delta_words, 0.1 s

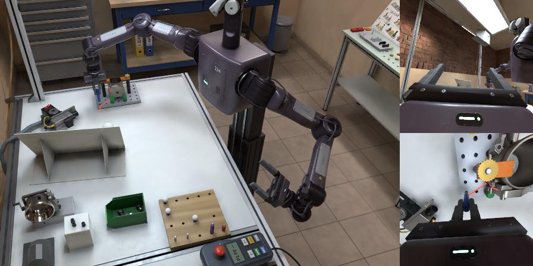R -519 1176 1687, 0 100 0, 95 0 30, 14. L 238 963 904, -76 -57 31, 38 0 93, 110. Base. Camera 1282, 2 65 76, 100 -3 0

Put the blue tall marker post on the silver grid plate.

R right 1 near 2 close 8 L tipaway 0 B500500500
